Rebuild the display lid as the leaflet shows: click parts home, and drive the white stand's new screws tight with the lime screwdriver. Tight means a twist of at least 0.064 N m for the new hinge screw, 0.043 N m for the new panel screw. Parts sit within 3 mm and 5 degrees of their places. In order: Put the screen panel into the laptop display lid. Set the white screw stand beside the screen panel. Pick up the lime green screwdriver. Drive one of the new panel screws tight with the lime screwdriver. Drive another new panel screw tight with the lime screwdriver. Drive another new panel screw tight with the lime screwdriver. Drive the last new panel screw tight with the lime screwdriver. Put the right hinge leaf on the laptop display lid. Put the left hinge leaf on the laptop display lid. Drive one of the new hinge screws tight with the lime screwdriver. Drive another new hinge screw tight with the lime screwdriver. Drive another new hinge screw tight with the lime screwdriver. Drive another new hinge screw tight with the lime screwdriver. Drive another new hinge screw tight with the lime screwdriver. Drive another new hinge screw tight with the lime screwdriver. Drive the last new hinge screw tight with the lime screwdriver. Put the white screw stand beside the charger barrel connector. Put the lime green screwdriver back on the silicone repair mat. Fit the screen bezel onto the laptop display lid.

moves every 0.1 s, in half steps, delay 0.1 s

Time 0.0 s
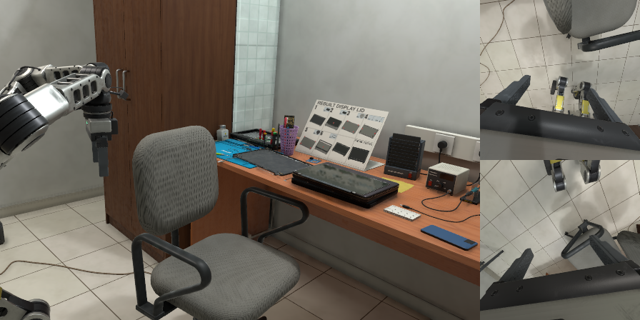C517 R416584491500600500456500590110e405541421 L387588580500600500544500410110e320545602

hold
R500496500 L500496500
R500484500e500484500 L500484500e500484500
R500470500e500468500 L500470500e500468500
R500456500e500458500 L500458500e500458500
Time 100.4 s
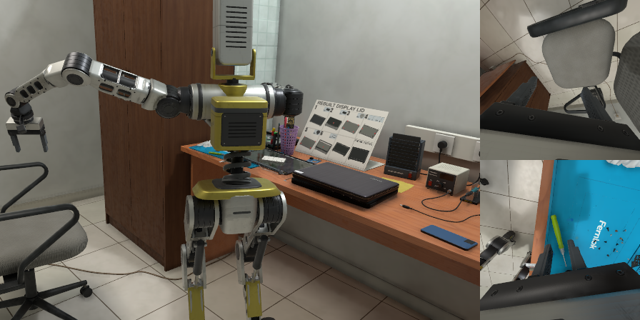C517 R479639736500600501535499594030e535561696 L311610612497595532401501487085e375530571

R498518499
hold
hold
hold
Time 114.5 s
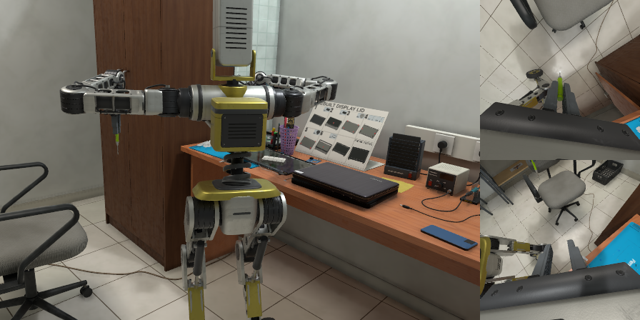C517 R486584692431571483476500597030e593551681 L379599649500600500513500599010e368555579

B498500475
L502500501 B498500468
R502500501 L501500503 B497500460
B496500453
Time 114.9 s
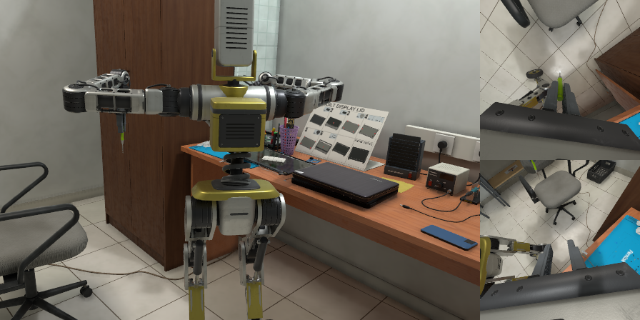C517 R494584692430571489484500599030e601551671 L384599658500600500521500598010e367555590

B495500446
B495500440
L502500501 B495501435
B495501431
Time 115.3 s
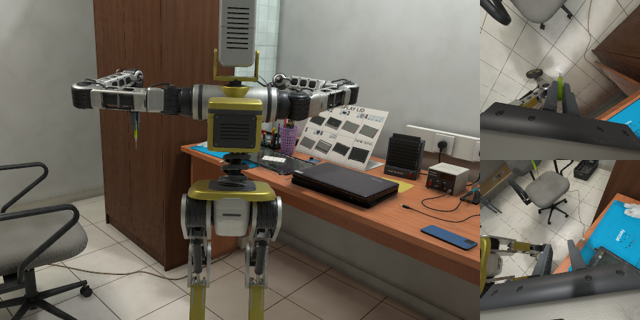C517 R511584689429571501501500600030e613551649 L396599674500600500537500593010e368556612

B494500426
B494500422
R503500499 B494501420
L499500502 B493501418
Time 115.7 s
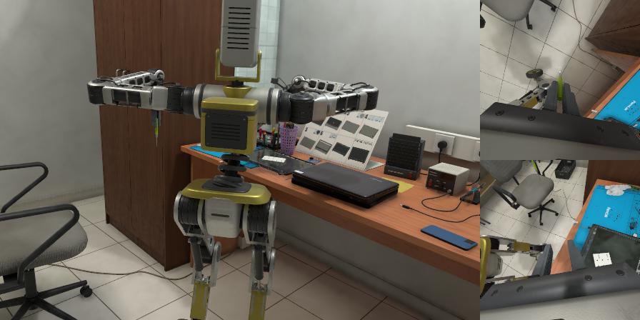C517 R531584681431571517524500597030e622551619 L417599692500600500557500582010e375556639

B493500417
B493500417
B494501417
B494501418
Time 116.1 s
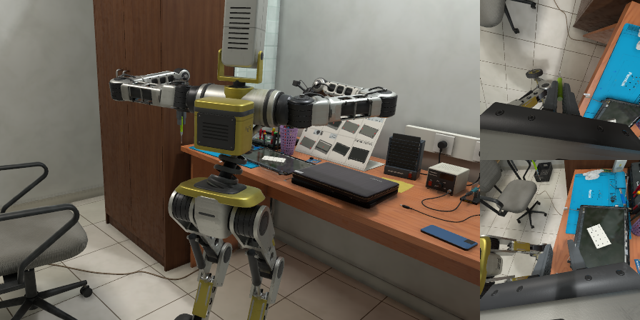C517 R554584665439571535550500587030e624551584 L447599708500600500578500563010e390556665

B494500420
B494500424
B494500427
B494501431
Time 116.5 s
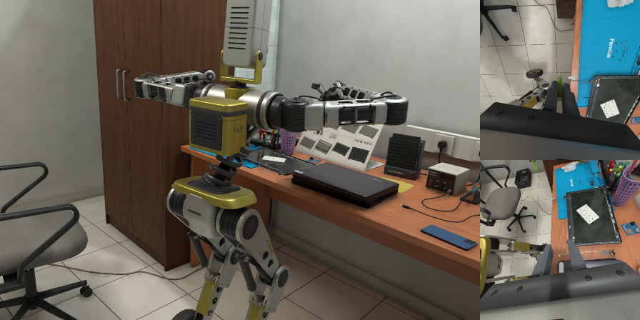C517 R567584650447571547567500575030e617551552 L471599714500600500589500546010e409556686

B495501436
B495500442
R499500502 L498500499 B496500448
B496500454
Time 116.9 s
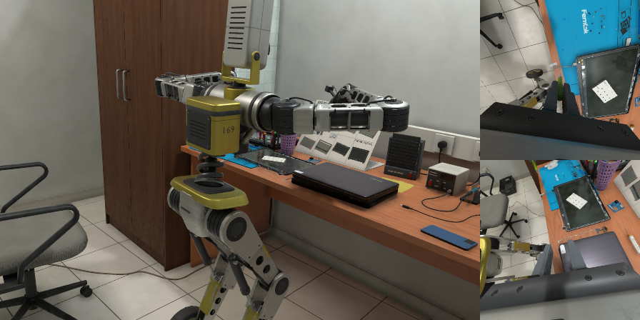C517 R576584634457571556579500561030e608551529 L493599714500600500596500528010e426556698

B497500461
B498500469
B498500476
R499500502 B499500484
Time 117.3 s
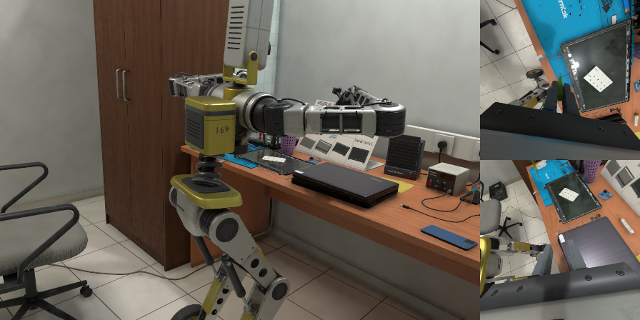C517 R579584624463571561586500552030e601551518 L506599713500600500598500517010e436556703

L497500501 B499500493
hold
hold
hold
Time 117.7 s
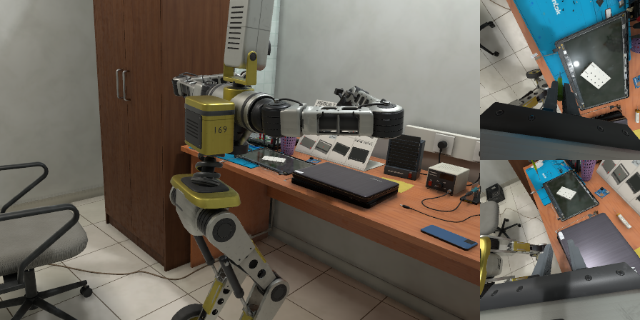C517 R580584622465571561587500550030e600551516 L508599712500600500599500515010e437555704

hold
L513504500500488500500
L527508501500472500500
L553514506502448501500
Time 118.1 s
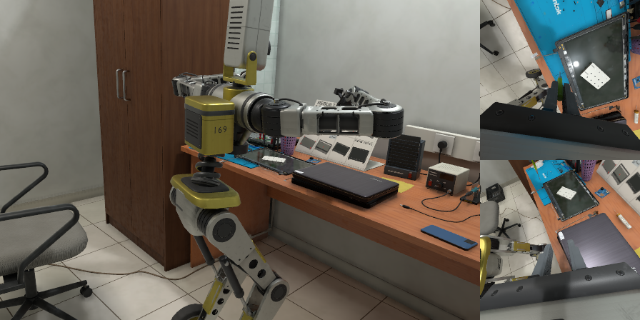C517 R580584622465571561587500550030e600551516 L510600712500600500598500522010e440556705

L576520508502424501500
L597526510502404501500
L607530511502394501500
L611532511503390499500
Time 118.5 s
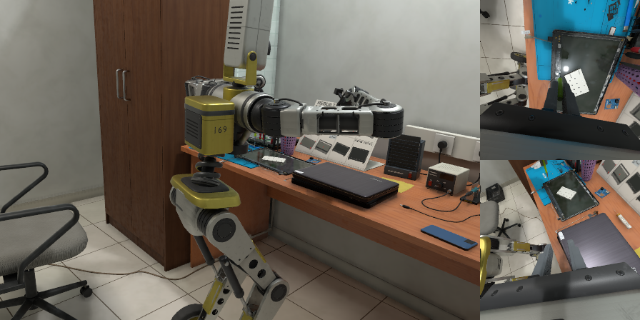C517 R580584622465571561587500550030e600551516 L527604714499600500568501573010e460561712

L609530510504390499500e607518511
L601528509504398499500
L588522509504410499500
L562518505503436499500
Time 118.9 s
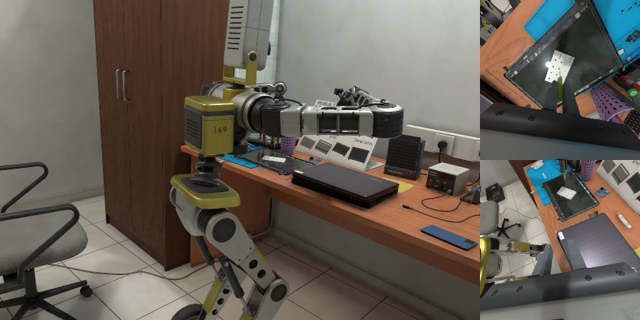C517 R580584622465571561587500550030e600551516 L550611716498600501497499600010e482565713

L538510505503460499500
L516504504503482499500
hold
L500500500
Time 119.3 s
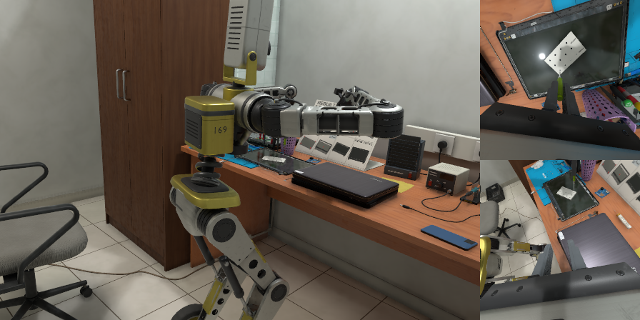C517 R580584622465571561587500550030e600551516 L557613717498600502472498596010e486566712

hold
hold
L500500500500486500500
L500500500501468498500
L500500500501442498500
